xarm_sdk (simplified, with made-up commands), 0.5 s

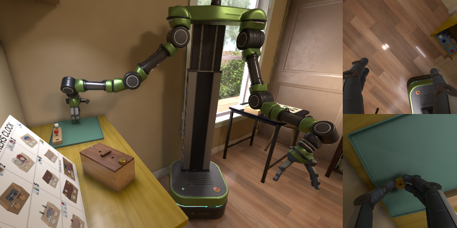R 188 -849 857, 3 -2 -100, 96 28 2, 16, tips 0 -18 145, 12 14 146, -12 16 146. L 613 281 767, 22 -6 -97, -25 -97 0, 126, tips 0 75 145, 12 -74 147, -12 -74 147. Base. Camera 1159 -273 1258, -94 2 -34, 1 100 3
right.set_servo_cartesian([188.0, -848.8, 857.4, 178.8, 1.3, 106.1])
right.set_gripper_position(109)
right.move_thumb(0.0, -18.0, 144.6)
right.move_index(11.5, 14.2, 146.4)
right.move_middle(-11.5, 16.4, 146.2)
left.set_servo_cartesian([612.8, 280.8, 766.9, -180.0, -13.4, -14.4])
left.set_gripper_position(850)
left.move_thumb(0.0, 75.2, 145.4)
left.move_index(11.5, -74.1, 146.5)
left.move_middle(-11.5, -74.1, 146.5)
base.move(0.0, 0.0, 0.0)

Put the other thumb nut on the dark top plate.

right.set_servo_cartesian([271.0, -789.8, 924.9, 184.3, 13.4, 130.6])
right.set_gripper_position(8)
right.move_thumb(0.0, -9.0, 141.8)
right.move_index(11.5, 7.5, 144.5)
right.move_middle(-11.5, 8.6, 143.4)
left.set_servo_cartesian([612.8, 281.2, 766.8, -180.0, -13.4, -14.4])
